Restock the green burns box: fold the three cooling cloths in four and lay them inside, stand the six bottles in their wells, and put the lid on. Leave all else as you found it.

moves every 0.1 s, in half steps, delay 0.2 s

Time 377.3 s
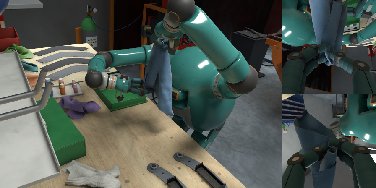C531 R520619463599514502498500600000t500493643i512507645m488510646e462622536 L526567452494567574400500492000t500506643i512491646m488491645e584578411

R489492506502508506500 L504500489497494500500
R482490506502510509500t500508497 L503502485496492501500
R481486508501512512500i500493497 L504502482496490501500
R478484507503516513500 L504504479496488501500
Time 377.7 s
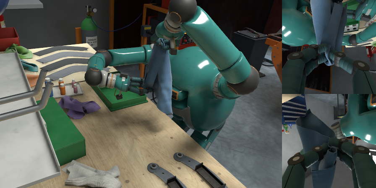C531 R518618463598518498502499600000t500494643i512507645m488509645e460619539 L526567450492568573401500489000t500506643i512491646m488491645e586578411

R476482508504516515500m500492497 L504504479494488499500
R476482508504516515500 L504504479493488501500
R479482509504516515500 L504506479494488502500
R478482507502516516500t500508496 L504508479496488501500
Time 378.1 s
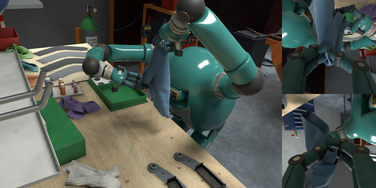C531 R514615465596526489512498599000t500494643i512507645m488509646e459614545 L527568446486570570402499482000t500506643i512491646m488491645e589578410

R478482507502516516500 L504506479494488499500
R479482506504516515500 L502506480493488501500
R482480506504516515500 L501508482493488501500
R481480505504516515500 L501508482496488501500
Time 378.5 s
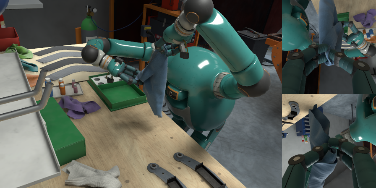C531 R509611466590538478525498597000t500494643i512507645m488509646e458607552 L528569441480573566404498473000t500506643i512491646m488491645e593578409

R482480503504516515500 L502508483496488501500
R482480503504516515500 L499510483493488501500
R484480502505516516500 L499508483493488501500
R486480501507516515500 L499508486494490499500
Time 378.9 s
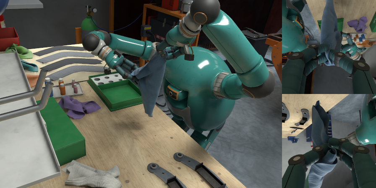C531 R505608467582548468537499593000t500494644i512507645m488509646e458600557 L528571437473575561407496464000t500506643i512491646m488491645e597579408

R487480503505518514500e511460517 L499510486493490498500
R486480501505518514500 L499512486492490499500
R487478503507516512500 L499512486492492499500
R486480501508516514500 L499512486493492498500
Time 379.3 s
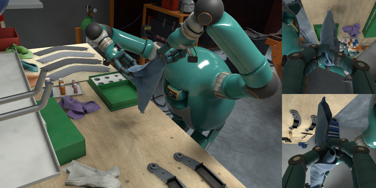C531 R501603467570559460550500587000t500494644i512507645m488509646e460591562 L527574433469579553410494456000t500506643i512491646m488491645e600579407

R486480501508516514500 L499514486493490498500
R487478500507516512500 L499516486493490498500
R490478500507518512500 L497516487493490498500
R490478500508518514500 L496516488492490499500
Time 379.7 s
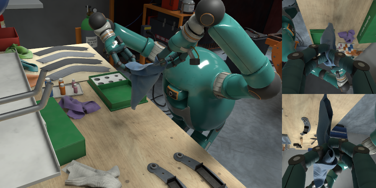C531 R498599467560567456559501581000t500494644i512507645m488509646e462586563 L527576430467581547413493451000t500506643i512491646m488491645e601579407

R490478500508516514500 L496516488492492499500
R489478499508516514500 L497518487493492498500
R490478497508516514500 L497520487493490498500
R490476497505516514500 L496518488493490498500
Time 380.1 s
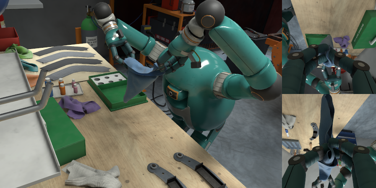C531 R495594467545576453570503572000t500494644i512507645m488509646e467578563 L526580427465585540417491445000t500506643i512491646m488491645e603580406

R493478498505516514500 L495518491493492498500
R493480498507514512500 L495518491493492498500e510500500
R495484496507512509500 L497516492494492499500e510498500
R496486498505510506500 L498512494e507500499
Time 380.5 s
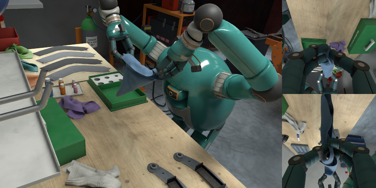C531 R493590467532581452577507564000t500494644i512507645m488509646e469573563 L525584425464587534420490441000t500506643i512491646m488491645e604580406

R497490500501508504500 L498508497497498500500
L499502498
hold
hold
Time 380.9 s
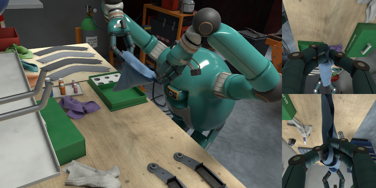C531 R492587466524585453581509558000t500494644i512507645m488509646e472570561 L525587423463588530423488438000t500506643i512491646m488491645e606580406

hold
hold
hold
hold
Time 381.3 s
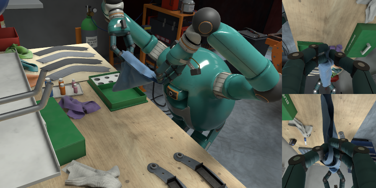C531 R492587466524585452581510558000t500494644i512507645m488509646e472569561 L525587423463588529423488438000t500506643i512491646m488491645e606580406

hold
R499494496499500506500 L498504501497498502500
R499488493496502511500 L494506502492496506500
R501480492493504518500 L490508503487496510500
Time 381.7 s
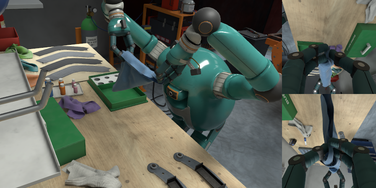C531 R492587466524585452581510558000t500494644i512507645m488509646e472569561 L525587423463588529423488438000t500506643i512491646m488491645e606580406

R500474490492506522500e509488493 L488510504484496512500
R502470486491508525500e507492487 L486512505481494515500
R501470484491510527500e509492485 L484514505479494516500
R501466484489508531500e512490486 L484516505479494516500
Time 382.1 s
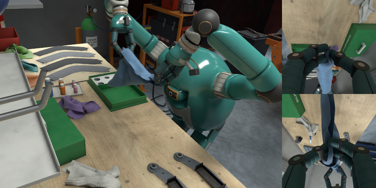C531 R491582464510584447581524554000t500494644i512507645m488509646e475567560 L522589424455587518426475437000t500506643i512491646m488491645e609581406

R501466484488508530500e511490484 L485516507479494516500
R501466484489508529500e511490484 L485516507479492516500
R501468484489508529500e511492481 L484516505478492517500
R501468484489508529500e510494480 L484518502478494517500
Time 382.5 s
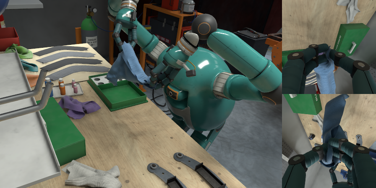C531 R491575461491580441577543547000t500494644i512507645m488509646e476565557 L519592424446584504432459439000t500506643i512491646m488491645e612582406

R501468484490508530500e511494479 L484516505479494516500
R499468483489510531500e513494477 L484516505479494516500
R499470483488510530500e510498477 L484518505479494516500
R501470484490508526500e507500477 L485516504481494515500
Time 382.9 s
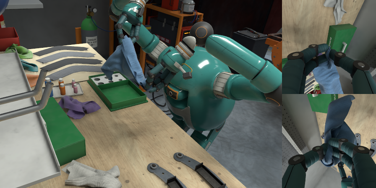C531 R490568457470571436568563538000t500494644i512507645m488509646e479563553 L515595425436576488442442443000t500506643i512491646m488491645e614582405

R499476488493506523500e506502478 L486514505483494513500
R500482490492504519500m500492497e506500485 L490512503486496511500
R499486493494504515500 L491508502491498507500
R500490497 L496504501495498504500
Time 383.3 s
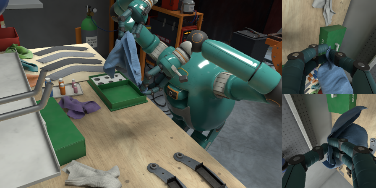C531 R490562454453558434556578529000t500494644i512507645m488509646e481563548 L511598426429565474452428451000t500506643i512491646m488491645e614583405

Rm500491496
hold
hold
hold
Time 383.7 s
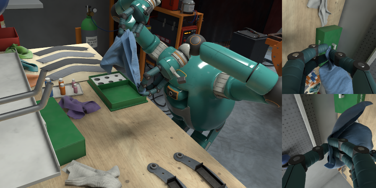C531 R490560453448553433551582525000t500494644i512507645m488510646e482563547 L510599426427561470455424454000t500506643i512491646m488491645e614583405

hold
hold
hold
hold
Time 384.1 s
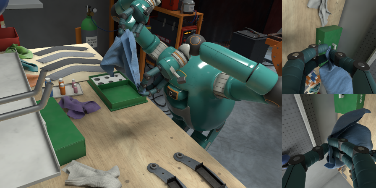C531 R490560453448553433551582525000t500494644i512507645m488510646e482563547 L510599426427561470455424454000t500506643i512491646m488491645e614583405

hold
hold
hold
hold
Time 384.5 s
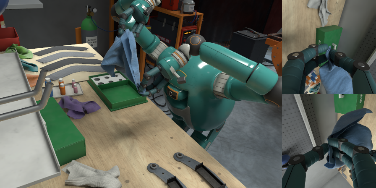C531 R490560453448553433551582525000t500494644i512507645m488510646e482563547 L510599426427561470455424453000t500506643i512491646m488491645e614583405

hold
hold
hold
hold
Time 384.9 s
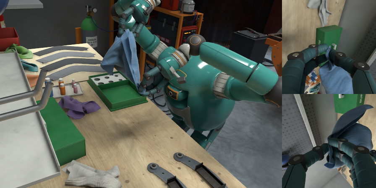C531 R490560453448553433551582525000t500494644i512507645m488510646e482563547 L510599426427561470455424453000t500506643i512491646m488491645e614583405

hold
R499498498495500504500 L497498500498500504500
R496500495492502509500 L493496498495500509500
R492500493489502511500 L489496496491498515500
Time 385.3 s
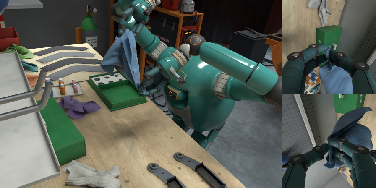C531 R490560453448553433551582525000t500494644i512507645m488510646e482563547 L510599426427561470455424453000t500506643i512491646m488491645e614583405

R491500492485502517500 L485494494488498520500
R490500490482502519500 L481490495486498524500
R489500489480502520500 L481488495484498525500
R490500487479502522500 L481490495484498525500
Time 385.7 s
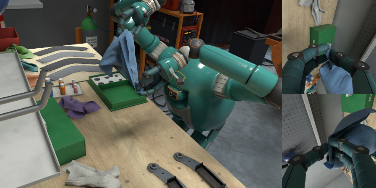C531 R488559451442540429542589515000t500494644i512507645m488509646e480564548 L507598425420549465466415459000t500506643i512491646m488491645e614585404

R490500487480504523500 L479490493485498527500
R490500487480504523500 L478490494484498528500
R489502486479502522500 L478488494484498528500e486508495
R487502487480502520500 L479488493484498528500
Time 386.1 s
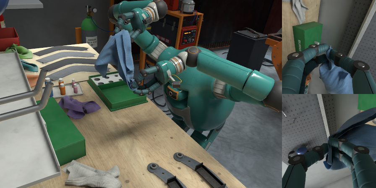C531 R485558448435518426527596500000t500494644i512507645m488508646e478567548 L503595423413528459484406470000t500506643i512491646m488491645e612588403

R486500488482502522500 L481490495485498527500
R490500487482502522500 L481492495486498524500
R491502489483502518500e497510492 L482490496486498521500
R494500492487502513500 L486492495489498519500
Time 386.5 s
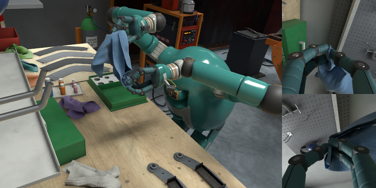C531 R483558446433499426513598487000t500494644i512507645m488508646e476569547 L499592422411509456501402479000t500506643i512491646m488491645e610590402

R494498495490502510500 L492494496493498513500
R498500497495500506500 L496496498
L499500498498500501500
L500500500
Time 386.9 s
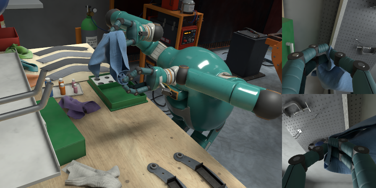C531 R481557444433484428502597476000t500494644i512507645m488508646e475571545 L495590421411493454514402488000t500506643i512491646m488491645e605593401

hold
hold
hold
hold
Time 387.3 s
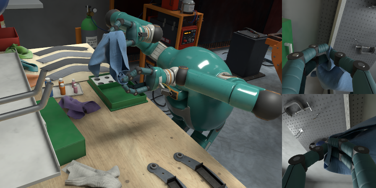C531 R481557443433482428501597475000t500494644i512507645m488508646e475571545 L495590421411492454515402488000t500506643i512491646m488491645e605593401

hold
hold
hold
hold
hold
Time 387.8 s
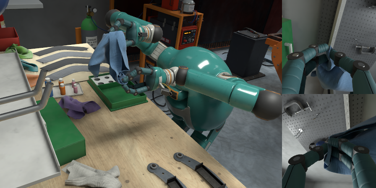C531 R481557444433483428501597475000t500494644i512507645m488508646e475571545 L495590421411492454515402488000t500506643i512491646m488491645e605593401

R500498500504502505500 L500500500503502500500
R500498500509502508500 L500502500504502499500
R500500500513504513500 L501504502505504496500
R500500500516504518500 L500504503506506495500
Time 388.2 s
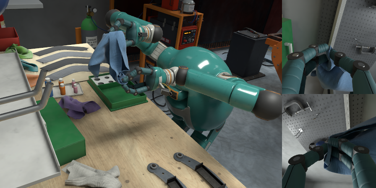C531 R481557444433482428499597477000t500494644i512507645m488508646e475571546 L495590421411493455515402487000t500506643i512491646m488491645e606593401

R500498500520504522500 L500506503509506495500
R500498500523506523500e512480509 L500506503511506494500
R500498500524506524500 L501506502511508494500
R501498502524506524500 L501506502511508494500
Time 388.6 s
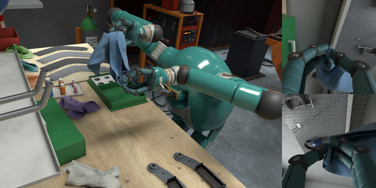C531 R481557443433482428487598489000t500494644i512507645m488508646e476569546 L495591421409497458511402482000t500506643i512491646m488491645e607593401

R500500500523506523500 L498508501511508491500
R500498500521504524500 L500506503509508493500
R500498500522504526500 L501506502511506494500
R500498500524506524500e500500500 L500506503511506494500
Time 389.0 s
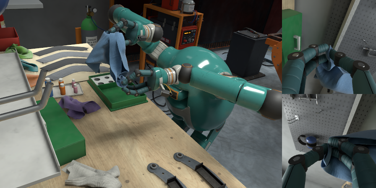C531 R481557444433483428469595507000t500494644i512507645m488508645e479566548 L495593422407505463505404473000t500506643i512491646m488491645e611592401

R500498500524506524500 L500506503511508494500
R499500498524506524500 L500506503511508494500e515494503
R500496500521506524500e503496500 L501506502511508494500
R501498502521506524500e496504498 L501506502511508494500
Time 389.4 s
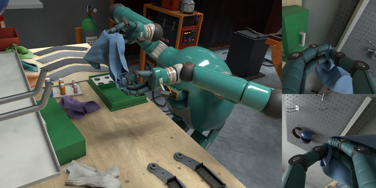C531 R481556443433483428452584524000t500494644i512507645m488508645e479565548 L495595423406512469499406466000t500506643i512491646m488491645e613592401

R500498500524506524500 L498508501511506494500
R499500498524506524500e499502498 L498508501511506494500
R500498500521504524500e493508498 L500506503509508493500
R500498500521504524500 L500506503509508493500
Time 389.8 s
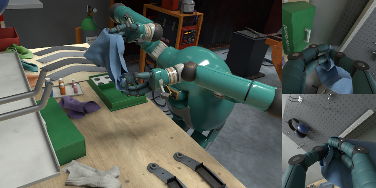C531 R481556444433483428439568541000t500494643i512507645m488508645e480564549 L495596423405518475493409458000t500506643i512491646m488491645e616591402

R500498500524506524500 L500506503511508494500
R501498502524506524500e503498500 L501506502511508494500
R500498500521506524500e496506498 L501508502511506494500
R497498500521506524500 L500508503511506494500
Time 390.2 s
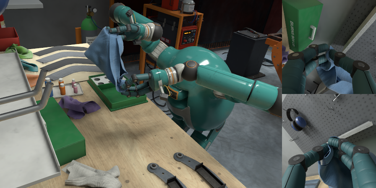C531 R481556443433483428430548553000t500494643i512507645m488508645e480564549 L495598424405525482487413452000t500506643i512491646m488491645e618591402

R500498500524506524500e500500500 L500506503511508494500
R503498500524506524500e496506498 L501506502511508494500
R500498500520504522500 L500506500508506494500
R500498500518504519500 L498506501506506495500
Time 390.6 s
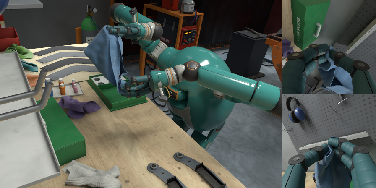C531 R481555444433483428426524563000t500494643i512507645m488508645e480564549 L495599425405530490480418446000t500506643i512491646m488491645e619591402

R500498500514504515500 L500504503508506497500
R500500500511502511500e496504498
R500500500 L500502500
L498502501502500499500
